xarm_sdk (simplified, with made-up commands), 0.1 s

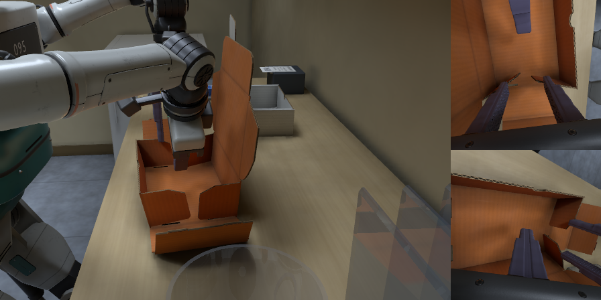R 441 -87 65, -11 52 -85, -17 83 53, 0. L 429 16 83, 3 -11 -99, -98 -21 0, 61. Base. Camera 503 -768 401, 3 91 -41, 100 -3 0
right.set_servo_cartesian([440.6, -86.8, 64.9, 147.8, 0.1, -168.5])
right.set_gripper_position(0)
left.set_servo_cartesian([429.0, 15.6, 82.6, -179.7, -6.4, -78.0])
left.set_gripper_position(403)
base.move(0.0, 0.0, 0.0)

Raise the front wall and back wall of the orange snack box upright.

right.set_servo_cartesian([449.4, -141.4, 100.8, 148.6, -0.1, -168.5])
right.set_gripper_position(100)
left.set_servo_cartesian([425.3, 5.6, 60.8, -180.1, -5.2, -78.1])
left.set_gripper_position(414)
base.move(0.0, -0.1, 0.0)
